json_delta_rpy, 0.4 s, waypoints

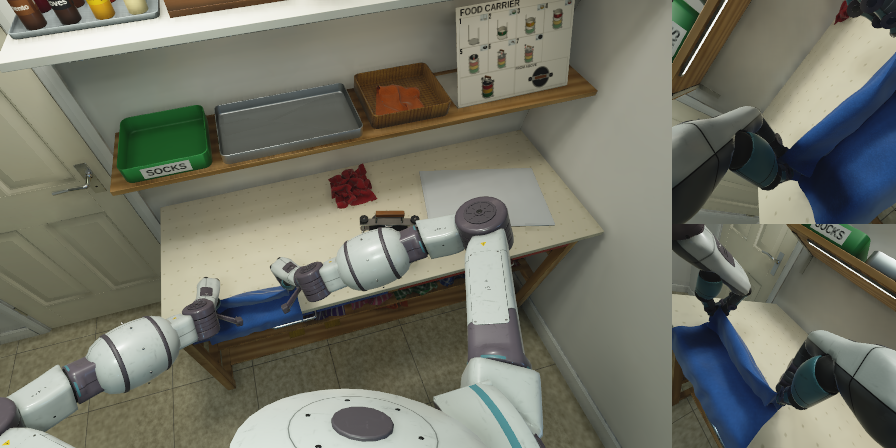R 645 50 910, 12 5 -99, 90 42 13, 0, tips 18 47 155, 27 59 153, 6 60 153. L 663 299 882, 17 27 -95, -98 15 -13, 0, tips 22 -46 154, 32 -63 155, 6 -59 153. Base. Camera 49 21 2036, 56 -14 -81, -27 -96 -2

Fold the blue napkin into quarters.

{"right": {"position": {"x": -41.3, "y": 0.1, "z": -7.9}, "rotation": {"roll": -0.6, "pitch": 1.8, "yaw": 0.0}, "grip": 0.01, "thumb": {"thumb_x": 5.7, "thumb_y": 34.3, "thumb_z": -13.5}, "index": {"index_x": 1.8, "index_y": -14.9, "index_z": -7.0}, "middle": {"middle_x": 0.7, "middle_y": -7.0, "middle_z": -3.8}}, "left": {"position": {"x": -23.9, "y": 0.9, "z": -1.0}, "rotation": {"roll": -1.7, "pitch": 2.2, "yaw": 0.0}, "thumb": {"thumb_x": 2.6, "thumb_y": -27.9, "thumb_z": -10.8}, "index": {"index_x": -3.3, "index_y": 20.0, "index_z": -8.8}, "middle": {"middle_x": 0.4, "middle_y": 5.5, "middle_z": -3.2}}, "base": {"forward": 0.1, "left": -0.2, "turn_left": 0.0}}
